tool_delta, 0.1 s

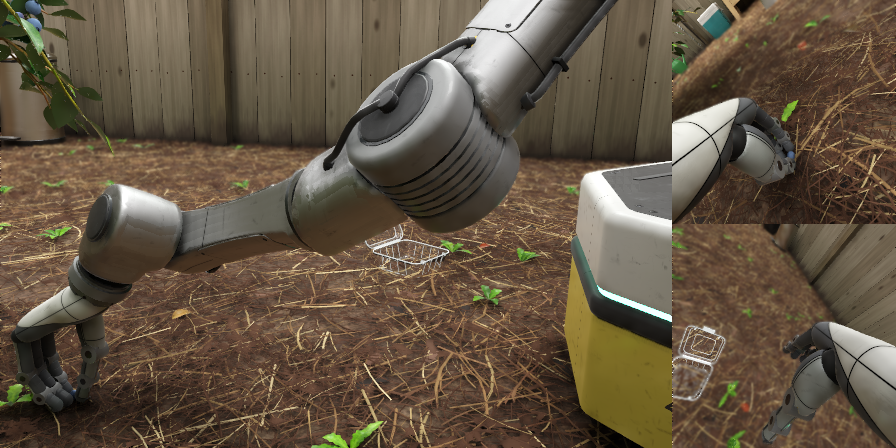R 300 61 1210, 0 100 0, -51 0 86, 104, tips 9 -10 133, 25 112 135, 7 113 135, -11 113 131. L -306 390 663, 4 100 0, 99 -4 -16, 4, tips 17 -39 134, 25 -64 135, 6 -54 135, -11 -55 132. Camera 407, 0 27 96, 100 -1 0

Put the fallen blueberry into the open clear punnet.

R500500500500500500500 L500500500500500500498t500499500i500501500m500502500r500501500
